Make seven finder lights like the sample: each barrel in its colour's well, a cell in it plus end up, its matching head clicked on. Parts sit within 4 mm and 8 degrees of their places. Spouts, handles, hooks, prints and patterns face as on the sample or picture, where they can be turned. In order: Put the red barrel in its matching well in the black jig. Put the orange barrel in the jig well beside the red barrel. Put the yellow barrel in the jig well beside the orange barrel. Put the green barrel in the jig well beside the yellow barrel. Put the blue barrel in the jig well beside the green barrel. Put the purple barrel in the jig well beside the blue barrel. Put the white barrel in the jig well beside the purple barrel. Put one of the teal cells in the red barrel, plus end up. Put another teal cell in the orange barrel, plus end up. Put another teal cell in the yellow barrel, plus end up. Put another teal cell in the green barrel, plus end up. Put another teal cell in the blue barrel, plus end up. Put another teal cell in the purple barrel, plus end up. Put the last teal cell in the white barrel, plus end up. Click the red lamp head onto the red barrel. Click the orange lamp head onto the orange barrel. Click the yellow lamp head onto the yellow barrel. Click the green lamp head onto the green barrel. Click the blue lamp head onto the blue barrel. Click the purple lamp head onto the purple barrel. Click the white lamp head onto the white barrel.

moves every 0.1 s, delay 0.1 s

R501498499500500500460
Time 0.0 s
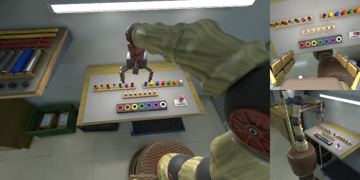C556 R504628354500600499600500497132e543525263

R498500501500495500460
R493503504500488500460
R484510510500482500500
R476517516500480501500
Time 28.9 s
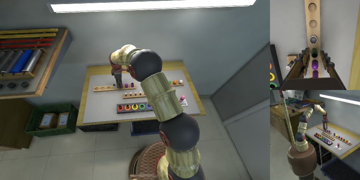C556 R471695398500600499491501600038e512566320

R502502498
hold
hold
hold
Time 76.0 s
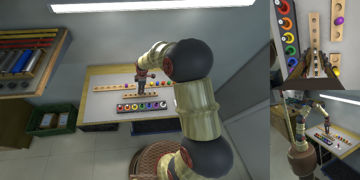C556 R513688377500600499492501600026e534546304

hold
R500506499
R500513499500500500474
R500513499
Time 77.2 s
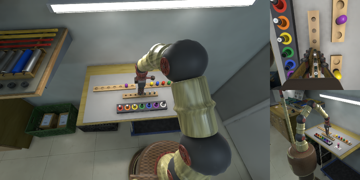C556 R513693377500600499492501600012e534549306

hold
hold
R501488499
R501478496
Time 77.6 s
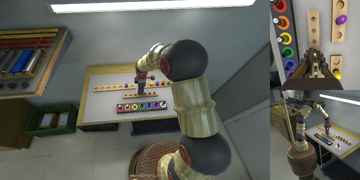C556 R513693377500600499492501600012e534549306

R502472483
R504474466
R505478454
R506482451
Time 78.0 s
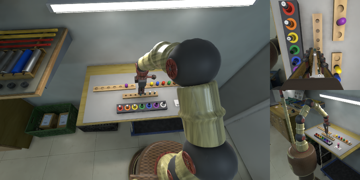C556 R514684371500600499492501600012e536542297

R505487456
R504490464
R503496476
R502500485
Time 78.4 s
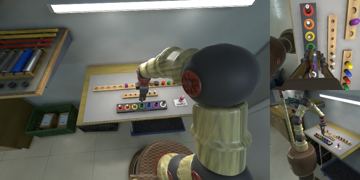C556 R515678354500600500492500600012e539535283

R502501493
hold
hold
hold
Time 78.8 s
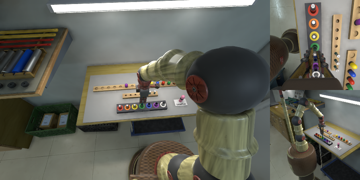C556 R516679350500600499492501600012e539535281

hold
R500500498
R500502498
R500507498
R501512499e495504513
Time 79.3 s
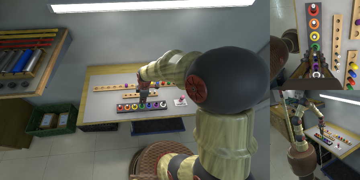C556 R515680350500600499492501600012e539535281

R501520499e493507518
R501524499501500500511e493510520
R501522499e494511517
R501513499e496508511
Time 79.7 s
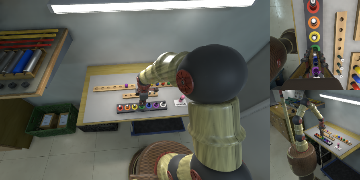C556 R515688350500600499492501600012e537538287

R501505499e498505507
Re498503505
hold
hold
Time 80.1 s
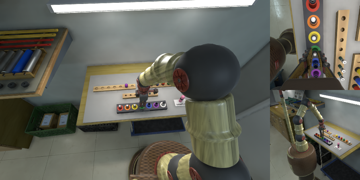C556 R515691350500600499492501600019e536539289

hold
hold
hold
R501489499
R503481503500500500503
